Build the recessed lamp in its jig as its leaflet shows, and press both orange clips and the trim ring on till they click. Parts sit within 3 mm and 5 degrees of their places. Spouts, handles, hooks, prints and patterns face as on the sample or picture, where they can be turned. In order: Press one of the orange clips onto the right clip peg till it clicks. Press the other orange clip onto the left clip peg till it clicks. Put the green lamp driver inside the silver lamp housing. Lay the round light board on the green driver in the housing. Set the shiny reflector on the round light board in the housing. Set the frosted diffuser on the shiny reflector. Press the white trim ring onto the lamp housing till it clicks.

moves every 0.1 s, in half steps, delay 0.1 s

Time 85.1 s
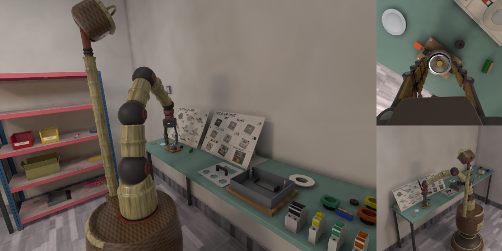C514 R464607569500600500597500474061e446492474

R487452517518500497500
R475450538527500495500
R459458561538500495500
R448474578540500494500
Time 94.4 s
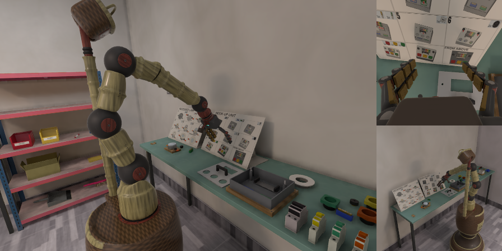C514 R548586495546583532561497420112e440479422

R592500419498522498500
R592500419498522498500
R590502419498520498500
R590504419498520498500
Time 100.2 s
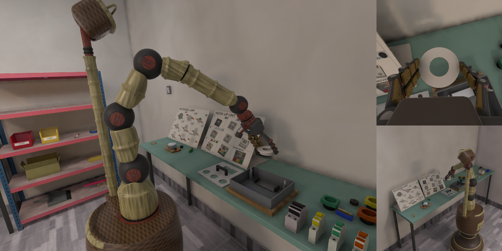C514 R587586460554583515537493407095e459481426

R411482577500482502500
R411486577500480502500
R413488576502480502500
R413490576502480502500
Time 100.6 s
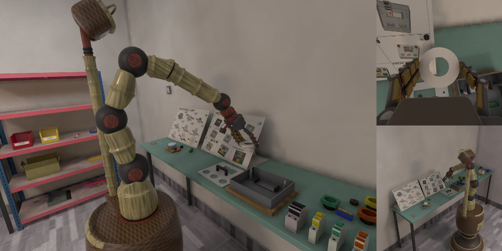C514 R569583475552583521548492413095e447479424

R411492577502480502500
R411494577502480502500
R411496577503480504500
R411496575503480504500
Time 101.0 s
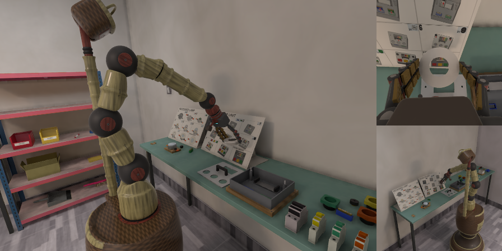C514 R551582491548583528559493420095e439479421

R411498575505478503500
R411498577505478503500
R411500577503480504500
R411500577503480504500
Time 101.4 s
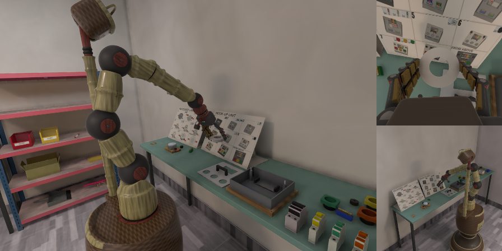C514 R536582504543583535569495428095e435479418

R411502575503478504500
R411500575505478505500
R411502575505478505500
R411502577503480505500
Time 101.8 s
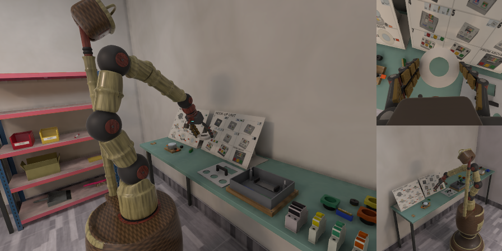C514 R516582522536583543579497439095e435479417

R411504577503480504500
R411506577503478504500
R409508575503478504500
R409510575503480505500
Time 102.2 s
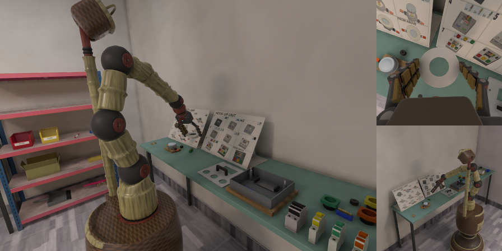C514 R498584538528583548587499451095e437479421

R411512575503480504500
R413514574501480504500
R412518572501478504500
R412524572501480504500
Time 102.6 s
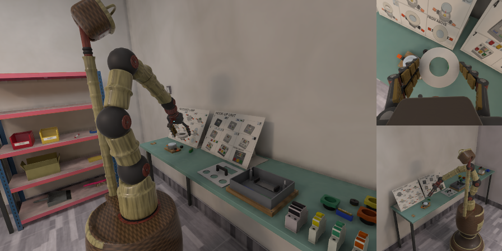C514 R481587553520584551593500463095e440480429

R416532570500480502500
R427540561500482502500
R440548548500484502500
R461546528500488500500
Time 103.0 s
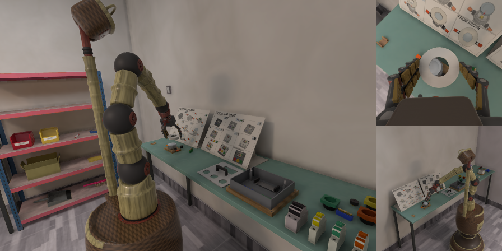C514 R467594565514584552596500473095e441481439

R478536514500492498500
R493520504
hold
hold
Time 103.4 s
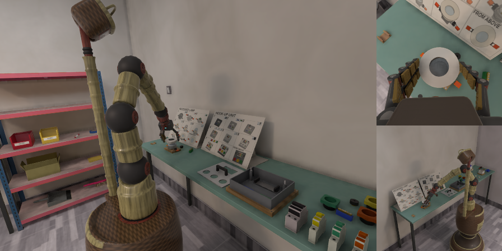C514 R463601568512584552598500478095e441483446

hold
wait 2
R499498494
hold
R501496496
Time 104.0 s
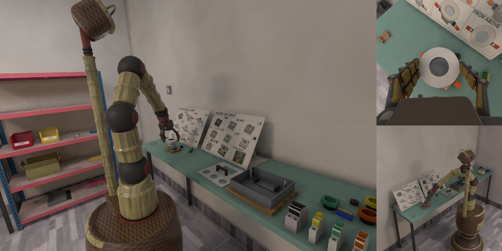C514 R463601568512584552598500478095e441483446

hold
hold
R500512498
R499524496502498502500
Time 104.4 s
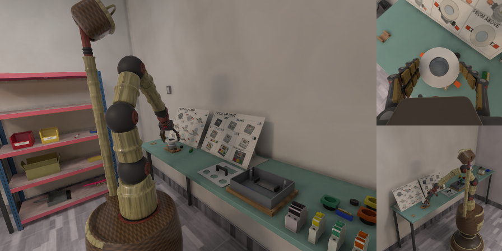C514 R464601568512584552598500478095e441483446

R499530496
R502520498
R500516498
R500514498
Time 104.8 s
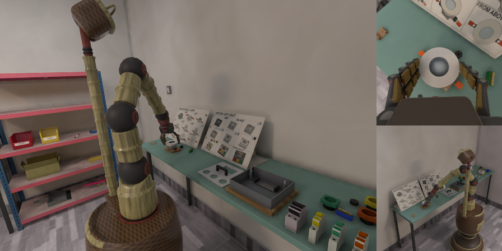C514 R464607568511584553598501479095e442485449

R499514496498500500500
R499516494
R499524494
R498532492
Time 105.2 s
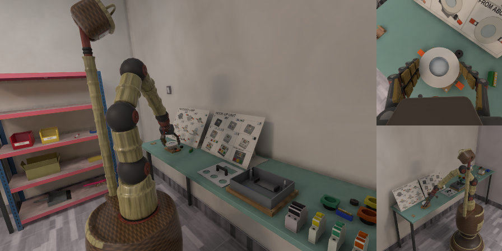C514 R464608568511584553598501479095e442485450

hold
R498532492
hold
hold
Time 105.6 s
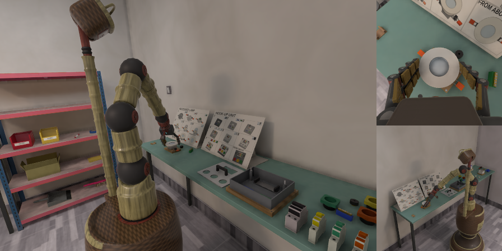C514 R464608568512583554598500479095e442486450

R498536492
R498540492492500502500
R498544490
R498546490
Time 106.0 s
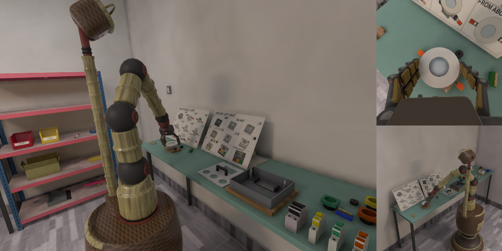C514 R464609568512583554598500479096e442486451

hold
hold
hold
R500528490
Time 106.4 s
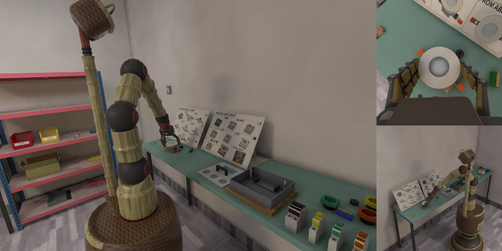C514 R464610568511583555598501479095e442486451

R498516492
R499508494
R499502496494500501510
R499500496
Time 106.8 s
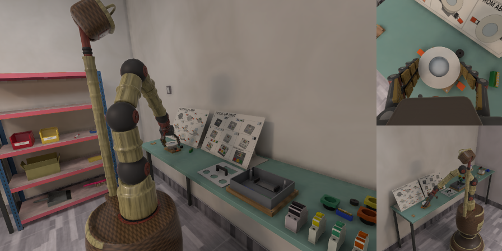C514 R464610568511584553598501479095e442486451

hold
hold
hold
hold
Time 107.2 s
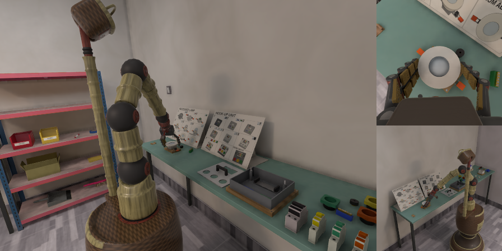C514 R463610568511585552598501479101e442486451

R501492496
R501482496
R500470498
R500464498494500501500
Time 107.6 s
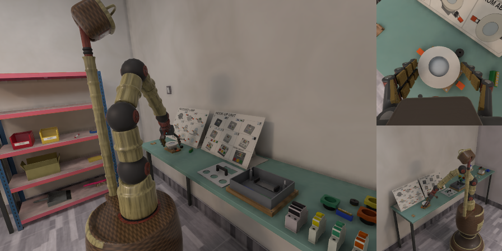C514 R464608568511585551598501479105e442485450

R500466500484500503460
R502474500467500507460
R502484502451500510460
R504488501445500511500
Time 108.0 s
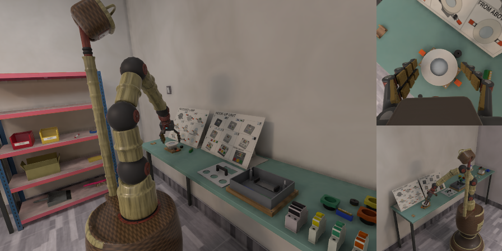C514 R464603568508592537598500479105e443485456

R504488501447500510500
R502490498459500508462
R501494496471502506500
R501502494484502503500
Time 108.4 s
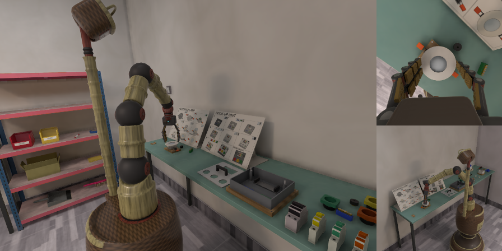C514 R464601569501600505598500479078e446490471

R502510498
R499516496
R499516496
R499516496
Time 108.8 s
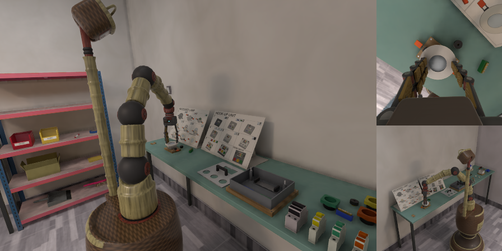C514 R464604568500600501598500478061e447491473

R499522496500500500497
R499530494
R499536494
R499538494
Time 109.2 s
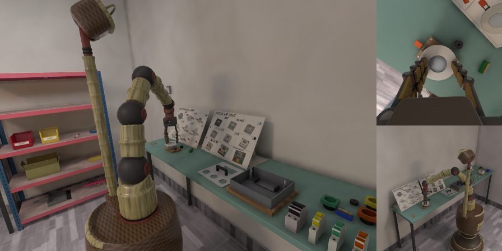C514 R464604568500600502598500478061e447491474

hold
hold
R498544492
R498550492
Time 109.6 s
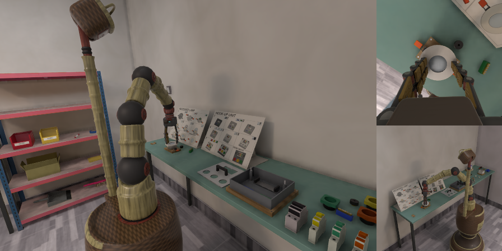C514 R465604568500600502598500478061e447492474

R498554492
R498558492
R498560492
hold
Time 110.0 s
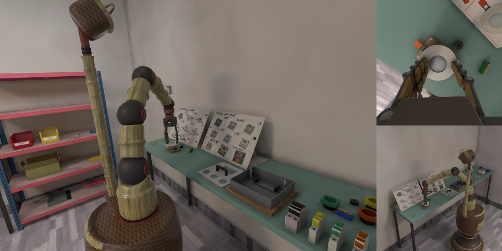C514 R465604568500600502598500478061e447492475

hold
R498544492
R499530494498500500509
R499516496
R499506496
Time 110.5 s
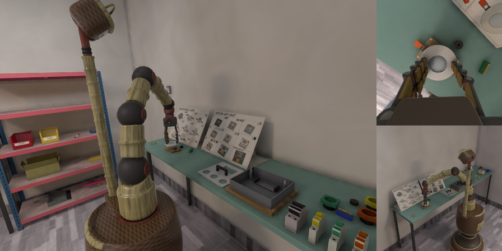C514 R465604568500600501598500478060e447492474

R499504496
R499500496
R499488496508500498500
R499468494516500497500
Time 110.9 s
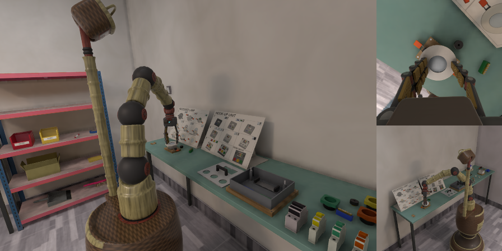C514 R465605569500600501598500478070e447491473

R497442484533500491500
R495424474549500488500
R490418459557500487500
R490422449557500487500
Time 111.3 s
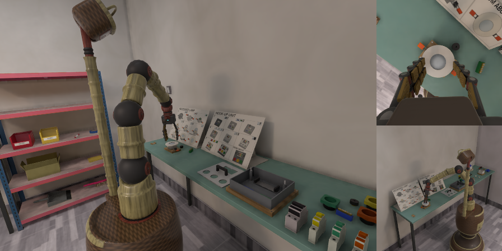C514 R464594565506596526598500478070e442482449

R489442453543498491500
R491462465527498495500
R497482484512500498500
R499492494504500499500
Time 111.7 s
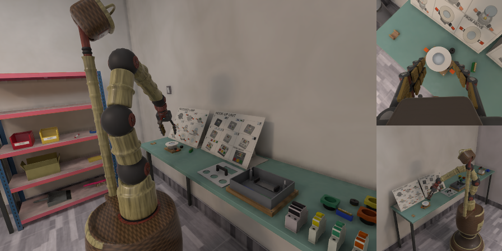C514 R462583557511585551598500478070e438479428

hold
hold
R499496496
hold
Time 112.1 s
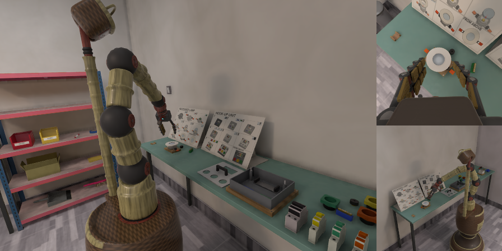C514 R462583557511585552598500478070e438479428

hold
hold
hold
hold
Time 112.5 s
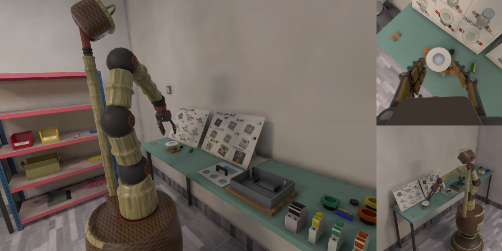C514 R462583557511585552598500478070e438479428

hold
hold
hold
hold
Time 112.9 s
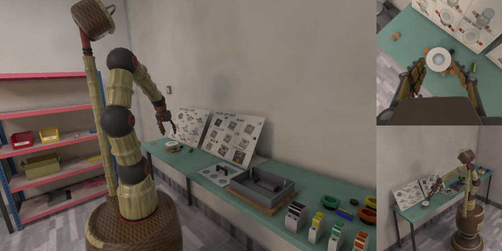C514 R462583557511585552598500478070e438479428

done
